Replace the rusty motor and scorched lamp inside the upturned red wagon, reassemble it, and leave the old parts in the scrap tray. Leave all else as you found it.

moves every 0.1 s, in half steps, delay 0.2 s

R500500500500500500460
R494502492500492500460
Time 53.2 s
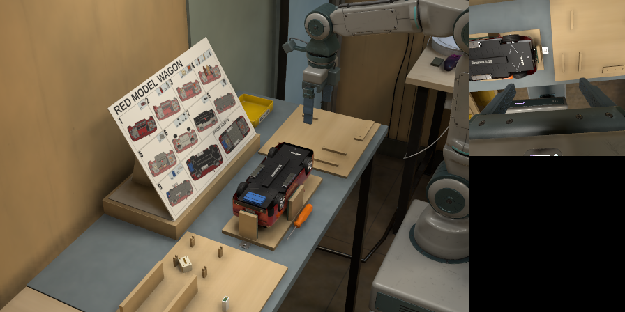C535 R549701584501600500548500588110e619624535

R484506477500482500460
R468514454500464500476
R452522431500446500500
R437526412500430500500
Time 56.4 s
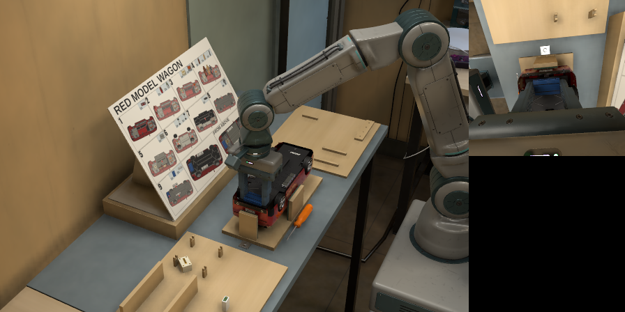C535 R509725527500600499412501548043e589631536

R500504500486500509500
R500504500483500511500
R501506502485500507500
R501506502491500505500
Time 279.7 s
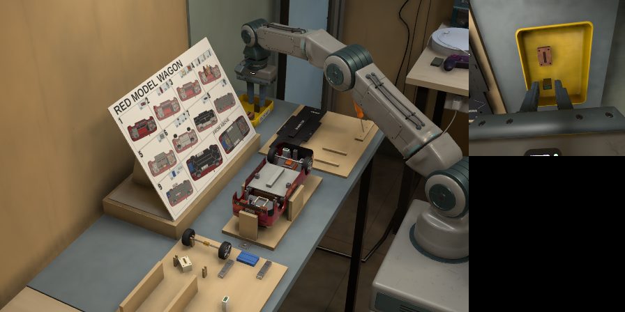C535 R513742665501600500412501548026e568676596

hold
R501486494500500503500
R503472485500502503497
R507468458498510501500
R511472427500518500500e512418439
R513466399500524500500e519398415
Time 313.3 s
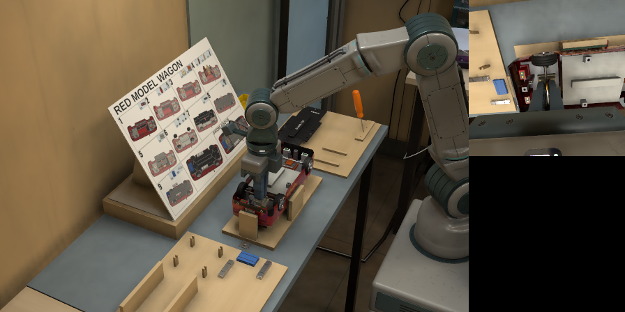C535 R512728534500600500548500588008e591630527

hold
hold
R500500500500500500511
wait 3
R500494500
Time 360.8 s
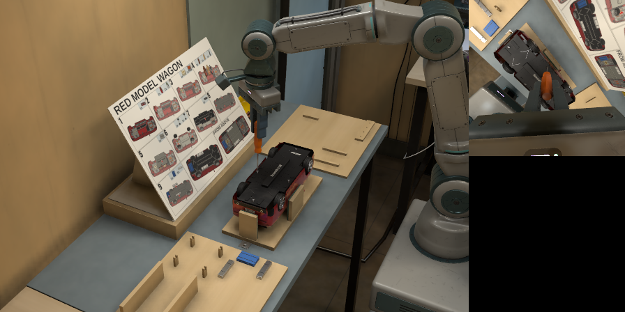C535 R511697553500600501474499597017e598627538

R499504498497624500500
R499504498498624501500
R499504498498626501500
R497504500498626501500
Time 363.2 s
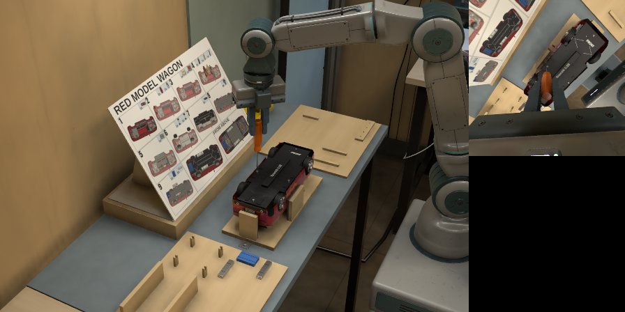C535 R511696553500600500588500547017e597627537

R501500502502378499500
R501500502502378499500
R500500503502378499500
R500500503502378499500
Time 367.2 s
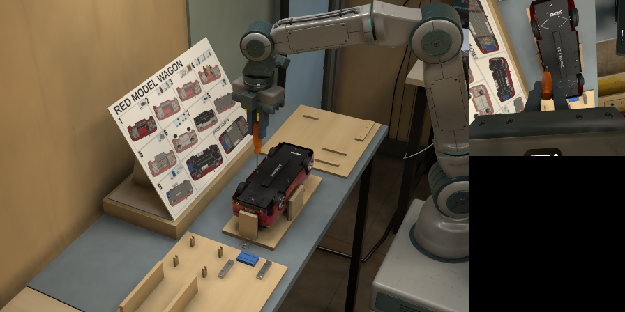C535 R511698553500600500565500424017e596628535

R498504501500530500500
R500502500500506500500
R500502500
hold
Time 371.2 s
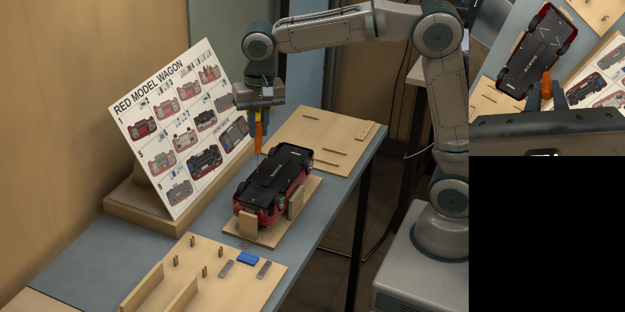C535 R511698554499600500400499497017e598627540

R500504497497624500500
R500504497498624501500
R500504497498626501500
R500504497497626500500
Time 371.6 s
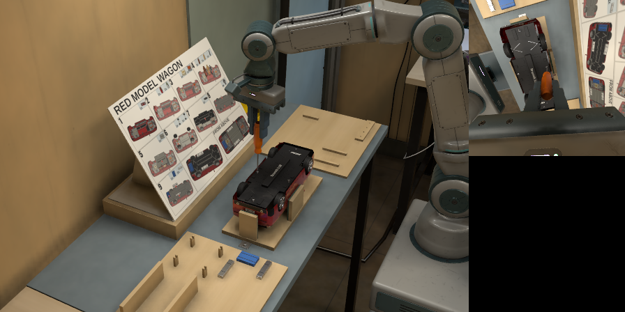C535 R511698554500600500435500576017e598627539

R499504498497624500500
R499504498498624501500
R499504498498626501500
R499502498498626501500
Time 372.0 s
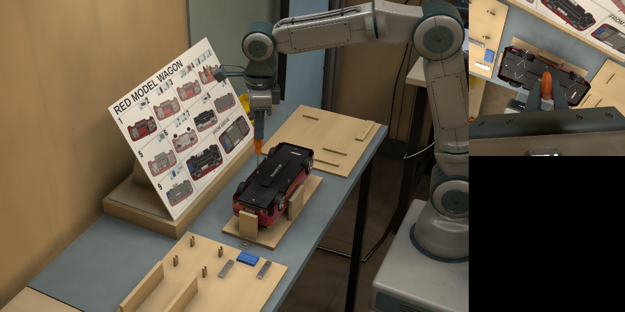C535 R511698553500600500519500598017e598627538

R497502500497624500500
R497504500498624501500
R497504500498626501500
R499502498498626501500
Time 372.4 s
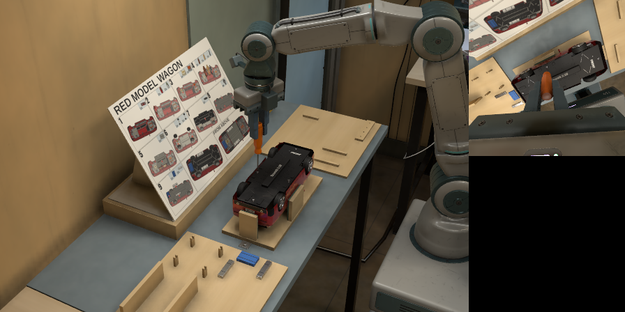C535 R511698553501600500588499547017e597628537

R497502500498624501500
R498502501498624501500
R498502501498626501500e497500487
R498502501498626501500
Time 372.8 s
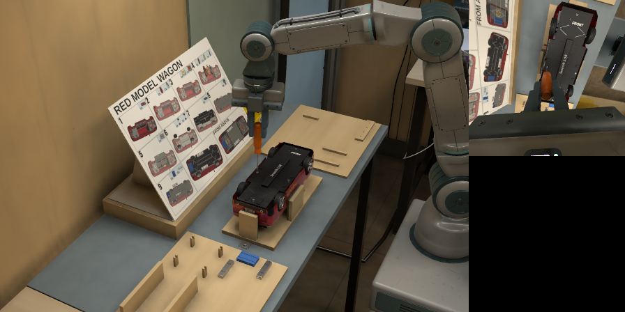C535 R511698553500600500592500460017e597628536

R498502501500616500500
R498496501500574500500
R500490500500522500500
R500490500500458500500
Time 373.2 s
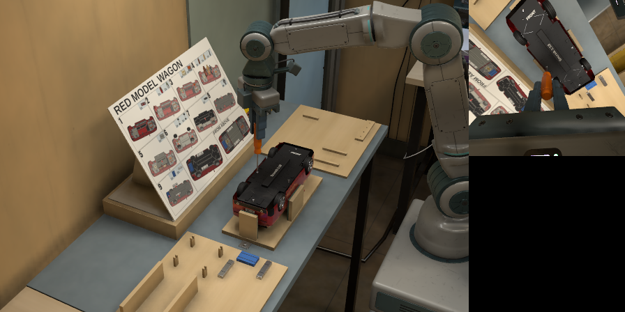C535 R511698553500600500531500405017e596628534

R502496499500406500500
R500500500500382500500
R502500499500378500500
R502500499502378499500
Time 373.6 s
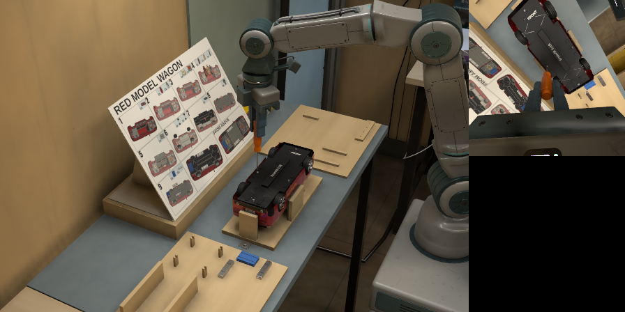C535 R511697553500600500566500425017e596628535

R502500499502378499500
R502500499500378500500
R501500502500378500500
R502500499500378500500
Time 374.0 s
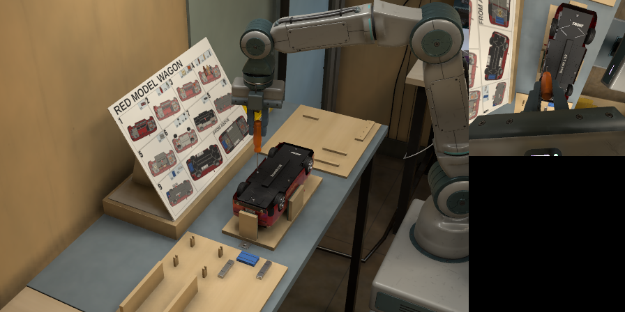C535 R511697553500600500600500504017e597627536

R500500500502376499500
R501498502502376499500
R501500502500378500500
R501500502500378500500
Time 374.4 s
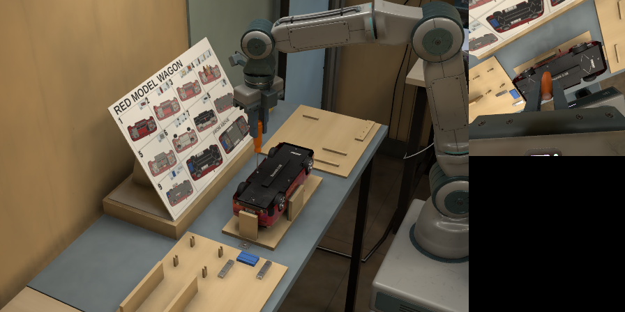C535 R511697553500600500559500581017e597627537

R501500502500378500500
R501500502502378499500
R501500502502376499500
R498500501500376500500
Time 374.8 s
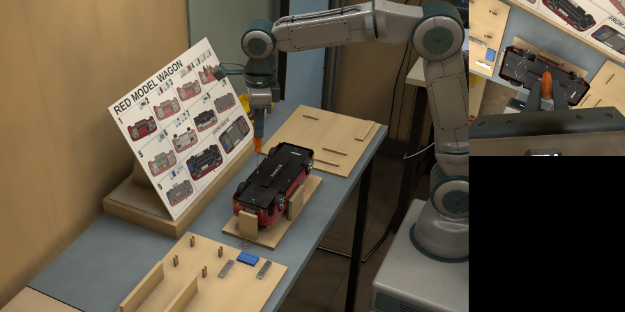C535 R511697553500600499474501596017e598627538

R498500501500378500500
R498500501501378502500
R500498500501378502500
R498498501502378499500
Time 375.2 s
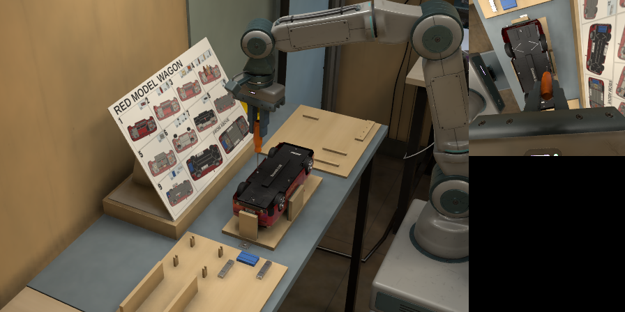C535 R511697553500600500408501539017e598627539

R498500501502376499500
R498502501500376500500
R500502500500386500500
R499502498500428500500
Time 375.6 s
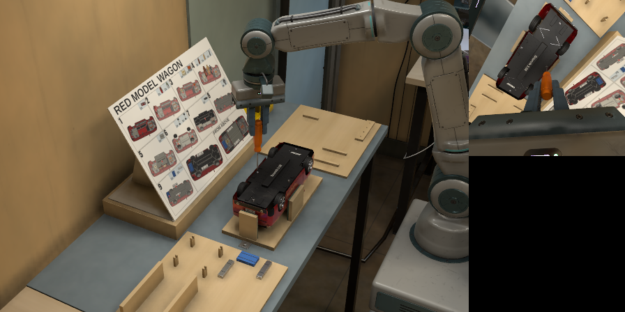C535 R511697554500600500412500452017e598628541

R499502498500472500500
hold
hold
R503504500
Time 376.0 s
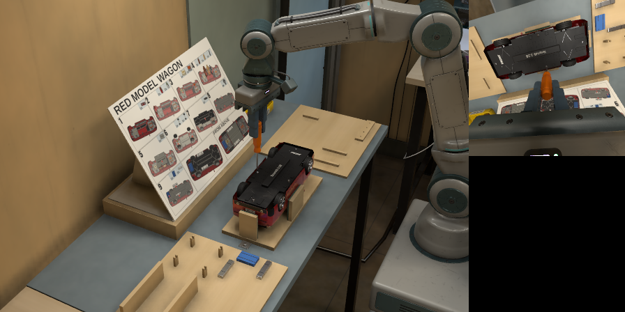C535 R511697554500600500441500419017e597628541

R503508500500508500500
R501506502500550500500
R500504500500594500500
R500504500500618500500
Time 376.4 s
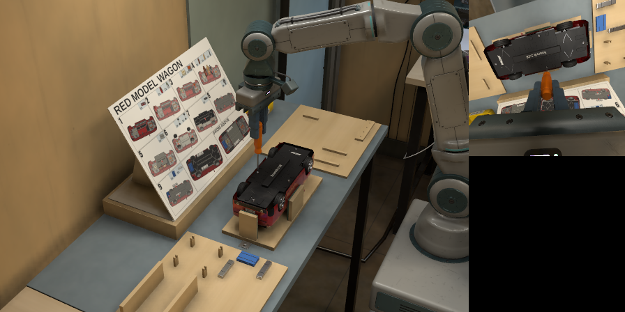C535 R511698554500600500436500423017e598628541

R503504500498624501500
R503504500498624501500
R502504499499624498500
R500504500499624498500
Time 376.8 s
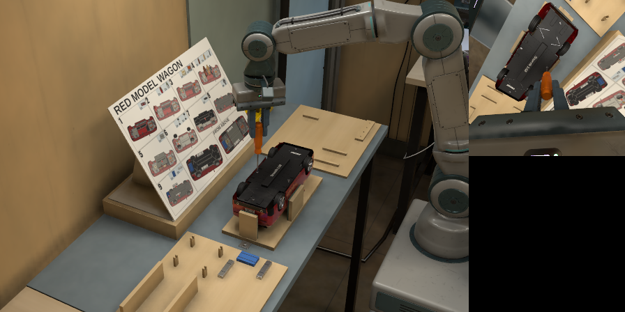C535 R511698554499600500400499497017e598627540

R500504500497624500500
R502504499498624501500
R502504499500624500500
R502504499499626498500
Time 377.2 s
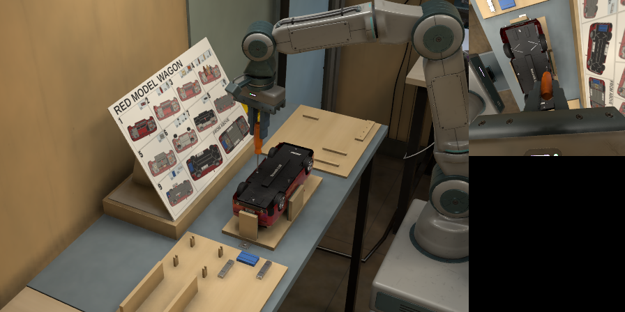C535 R511698553500600500435500576017e598627539

R500504500497626500500
R499504498497624500500
R499504498499624498500
R499504498499624498500
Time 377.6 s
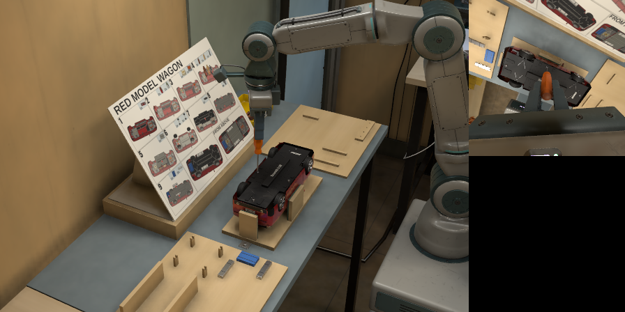C535 R511698553500600500508500600017e598627538

R500504500498624501500
R500504500498624501500
R500504500498620501500
R500504500499592498500
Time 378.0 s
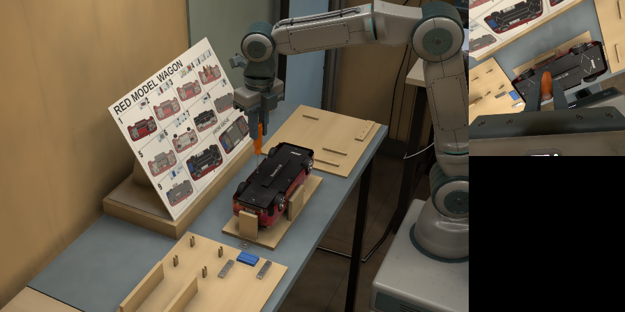C535 R511698553500600500583500556017e597627537

R500504500499560498500
R500504500499544498500
R500504500500542500500
R500502500500542500500
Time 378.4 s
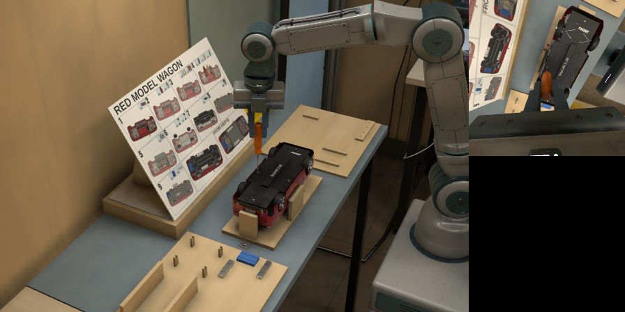C535 R511698553500600500599500489017e597627536

R500502500500548500500
R498502501497574500500
R498504501497604500500
R498504501498620501500
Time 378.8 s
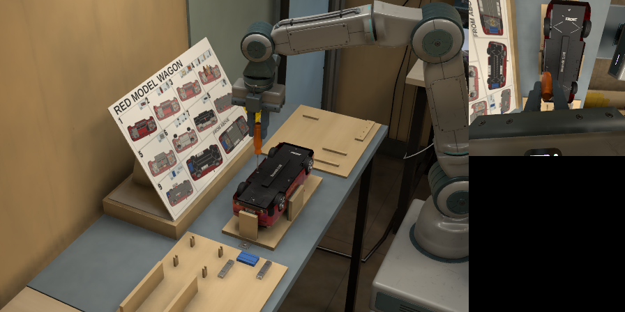C535 R511698553500600501590500456017e597627535

R500502500500616500500
R500496500500574500500
R498490501500520500500
R500490500500454500500
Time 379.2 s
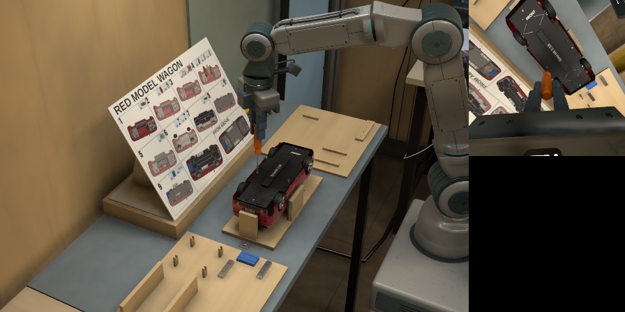C535 R511698553500600500530500405017e596628534

R502496499500404500500
R502500499500382500500
R502500499500378500500
R500500500502378499500
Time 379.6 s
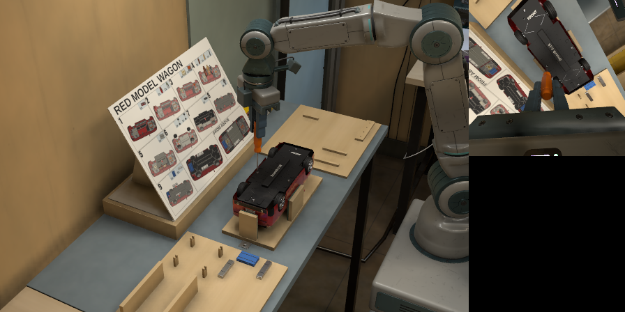C535 R511697553500600500566500425017e597627535

R500500500502378499500
R503500500500378500500
R503498500500378500500
R503498500500378500500
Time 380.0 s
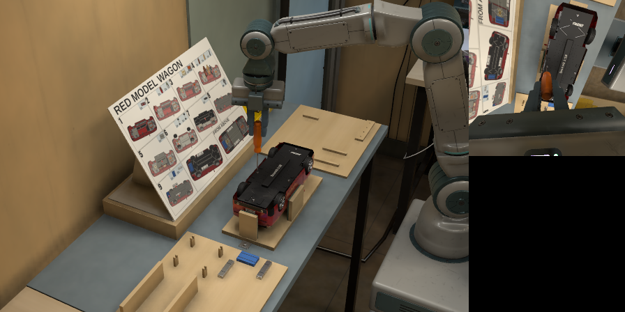C535 R511697553500600500600500505017e597627536

R500500500502378499500
R501500502502376499500
R501500502502376499500
R501500502500378500500
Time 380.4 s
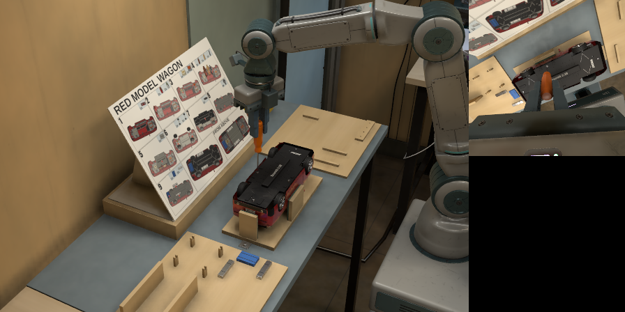C535 R511697553500600500568500574017e598627537

R501500502500378500500
R501500502502378499500
R500500500502376499500
R498500501500376500500
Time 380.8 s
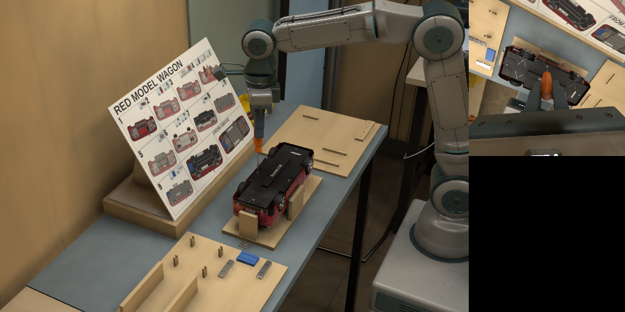C535 R512697553500600500473500596017e598627538

R500500503500378500500
R498500501500378500500
R498500501500378500500
R498500501501378502500
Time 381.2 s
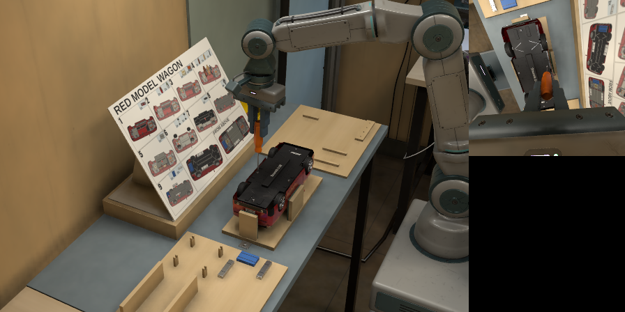C535 R511697554500600500408500539017e598627540

R500500500501378502500
R499500498502376499500
R497502500502384499500
R498506501500428500500
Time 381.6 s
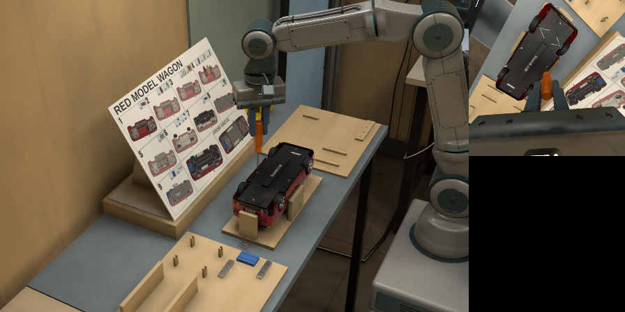C535 R511697554500600500412500453017e598628541

R503510500500480500500
R502508499500544500500
R501504502500596500500
R501504502498620501500
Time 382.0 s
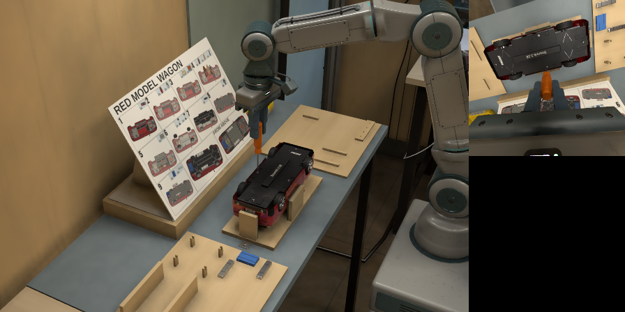C535 R511698554500600500439500421017e598628542

R501504502498624501500
R502504499499624498500
R502504499499624498500
R502504499499624498500
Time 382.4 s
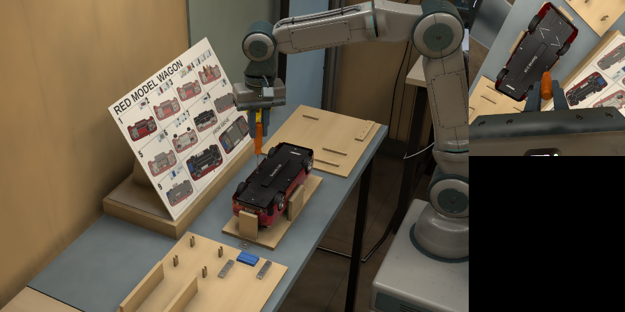C535 R511698554499600500400499497017e598627540

R502504499500626500500
R502504499500626500500
R502504499498624501500
R502504499497624500500
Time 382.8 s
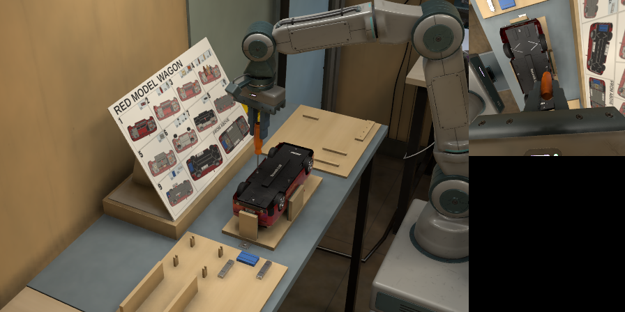C535 R511699553500600500435500576017e598627539

R502504499497626500500
R499504498499626498500
R499504498499624498500
R499504498497624500500
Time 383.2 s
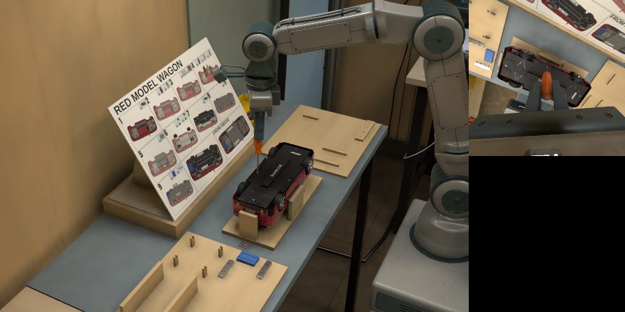C535 R511699553500600500508500600017e598627538

R500504500498626501500
R499504498498626501500
R499504498500624500500
R497504500500624500500
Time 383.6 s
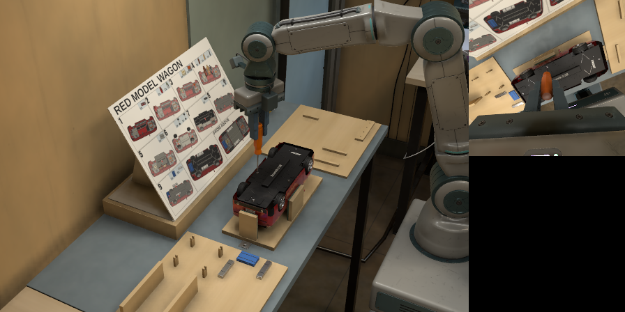C535 R511699553500600500589500546017e597627537

R498504501498626501500
R498504501498626501500e496502488
R500504500498620501500
R500504500500592500500
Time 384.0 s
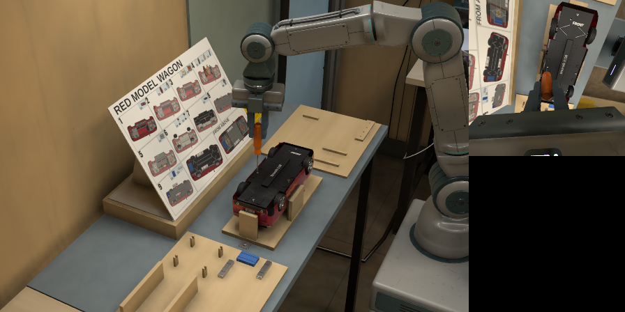C535 R511699553500600500591500459017e597628535

R500500500500496500500
hold
hold
hold
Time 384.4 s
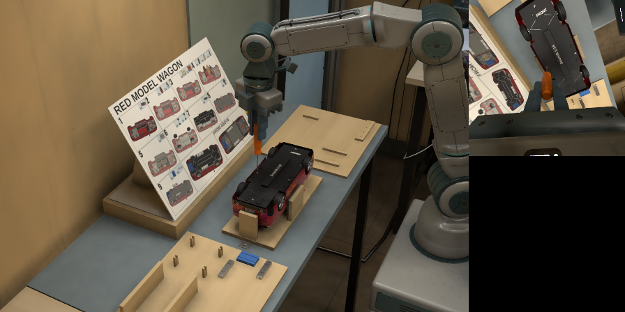C535 R511699553500600500569500428017e596628534

hold
R500490500500490500500
R499482498500474500500
R500484490500440500500
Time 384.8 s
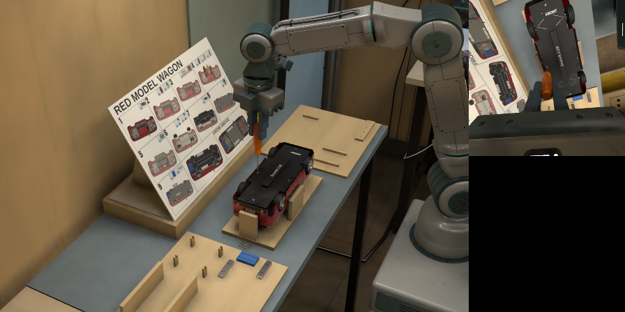C535 R511699553500600500575500434017e596628535

R499494483500408500500
R498498478500390500500
R498500478500386500500
R498500478502386499500
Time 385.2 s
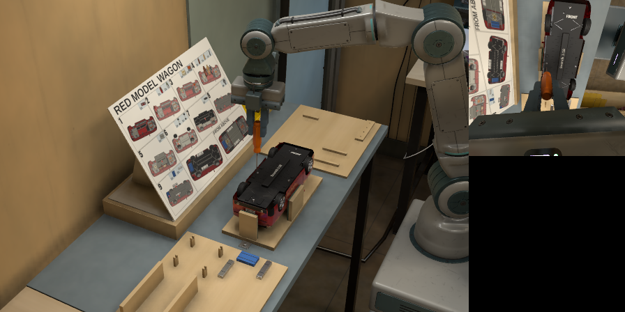C535 R510696550500600500599500490017e597627535

R498500476502386499500
R498500476502386499500
R498500478500386500500
R499500480500386500500
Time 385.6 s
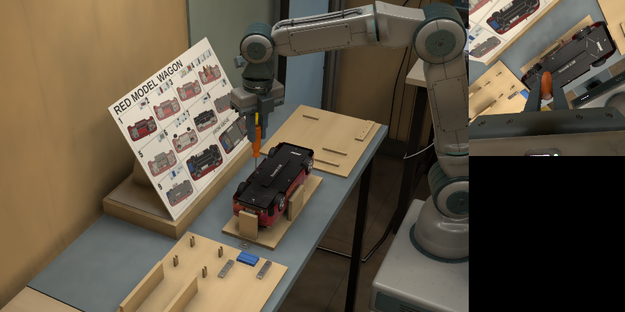C535 R510696546500600500581500559017e597627535

R499500480502388499500
R498498478502388499500
R497498477502386499500
R498500478500386500500
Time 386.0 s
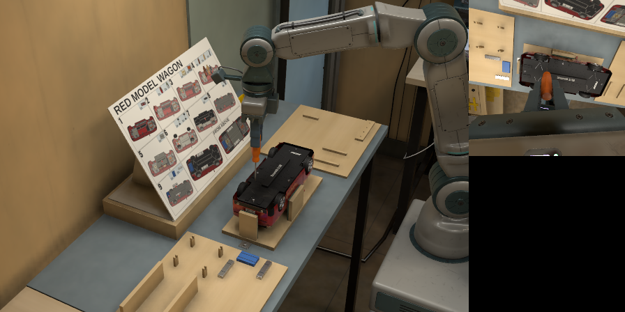C535 R510696541500600500501500600017e597627535

R499500480500386500500
R496500480500386500500
R496500480501386502500
R496500480501386502500
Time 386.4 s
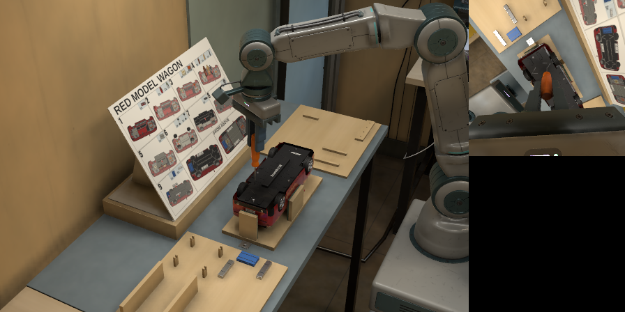C535 R509696536500600500426500568017e597628535

R498498478503386500500
R498498478502386499500
R498500478502386499500
R498500478500386500500
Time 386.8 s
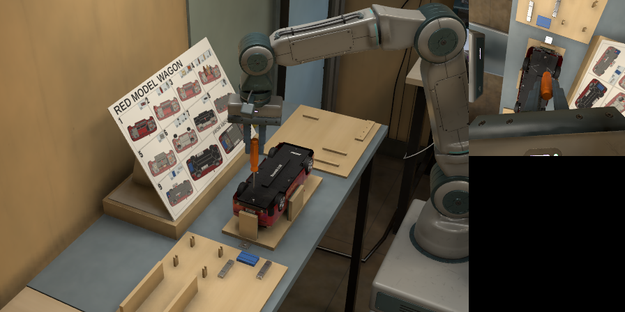C535 R509696532500600500400500501017e597628536

R496500480500388500500
R496500483500394500500
R499500486500404500500
R499500493500440500500
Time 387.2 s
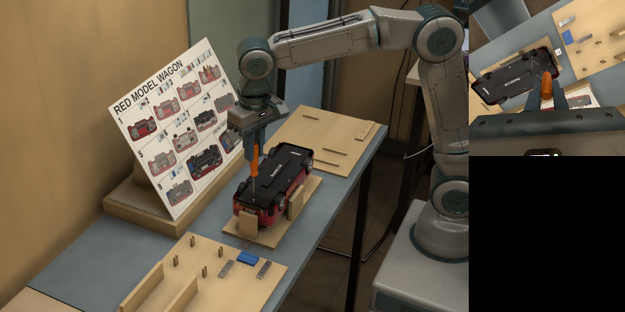C535 R508696527500600500438500421017e595628536

R500500497
hold
hold
R502500499500500500500
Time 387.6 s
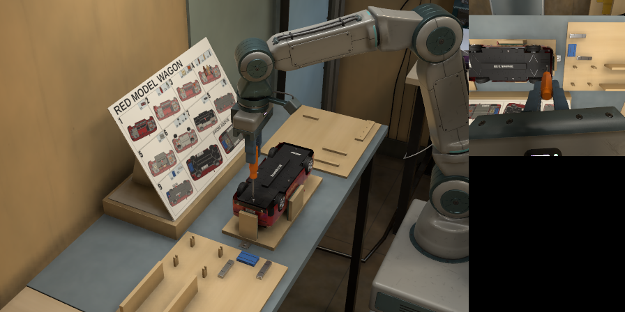C535 R508696526500600500461500408017e595628537

R500502497
R500504497
R500508500
R500508500
R500506500
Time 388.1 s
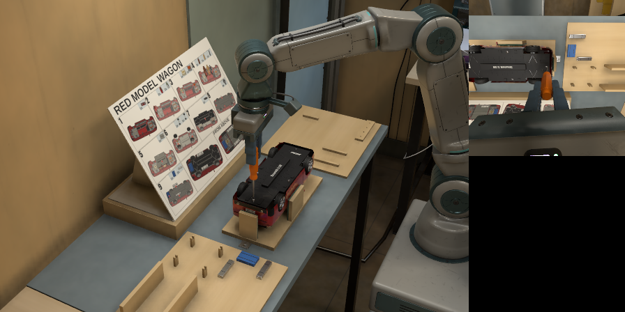C535 R508697526500600500461500408017e595628537

R500504500
hold
hold
hold
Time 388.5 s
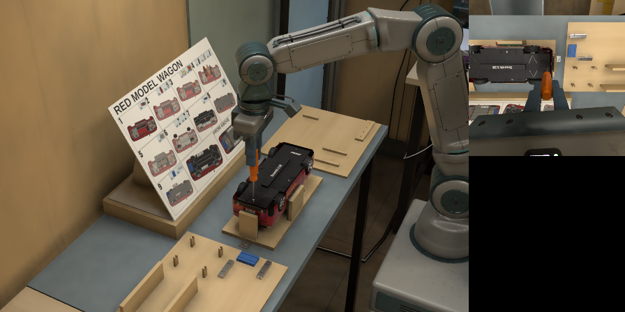C535 R508697526500600500461500408017e595628537

R500504500500508500500
R501504502500550500500
R501504502500594500500
R501504502498618501500
